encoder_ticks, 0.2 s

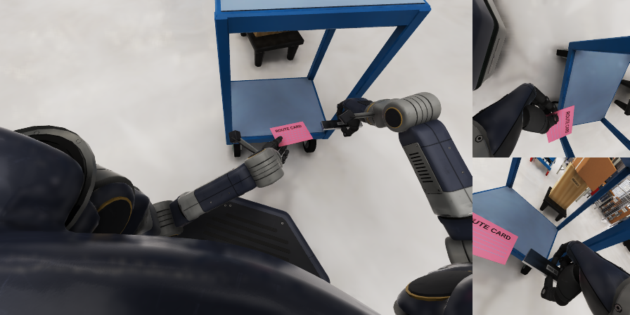R joints 54 55 -78 97 44 -68 14, 544 -196 338, 3 -4 -100, 94 35 1, 15, tips 17 26 107, 18 66 108, 6 45 63, -10 43 56, -22 42 51. L joints -6 6 -44 109 -21 -82 -157, 439 -16 317, 91 -32 -25, 17 -25 95, 0, tips 16 -39 124, 21 -51 126, 4 -50 125, -12 -47 122, -28 -49 110. Torso joints 18. Camera 91 18 858, 42 13 -90, 30 -96 0
2662,2674,1164,3147,2549,1277,2206,15,17,26,107,18,66,108,6,45,63,-10,43,56,-22,42,51,1979,2120,1546,3286,1815,1109,260,0,16,-39,124,21,-51,126,4,-50,125,-12,-47,122,-28,-49,110,18

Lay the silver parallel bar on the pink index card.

2670,2674,1161,3143,2573,1288,2168,0,18,34,103,19,56,103,6,45,62,-10,43,56,-21,42,51,1985,2156,1561,3245,1854,1100,265,0,17,-59,116,20,-36,119,5,-46,123,-12,-45,120,-28,-49,110,18
